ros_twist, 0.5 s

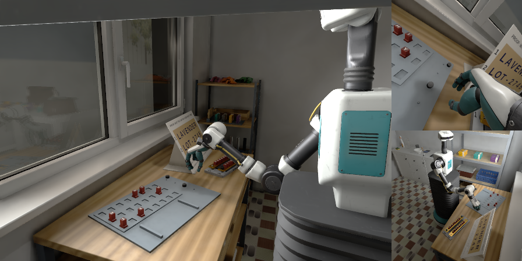R 584 -249 81, 0 0 -100, 98 -20 0, 30, tips 15 25 124, 24 69 125, 6 69 125, -10 40 66, -22 39 59. Base. Camera 134 749 544, 40 -88 -25, -91 -41 2

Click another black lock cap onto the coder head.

twist: {linear: {x: 0.035, y: 0.097, z: -0.030}, angular: {x: 0.00, y: 0.00, z: 0.00}}
gripper: {position: 0.030}
thumb: {thumb_x: 0.000, thumb_y: 0.000, thumb_z: 0.000}
index: {index_x: 0.000, index_y: 0.000, index_z: 0.000}
middle: {middle_x: 0.000, middle_y: 0.000, middle_z: 0.000}
ring: {ring_x: 0.000, ring_y: 0.000, ring_z: 0.000}
little: {little_x: 0.000, little_y: 0.000, little_z: 0.000}
cmd_vel: {linear: {x: 0.000, y: 0.000}, angular: {z: 0.000}}
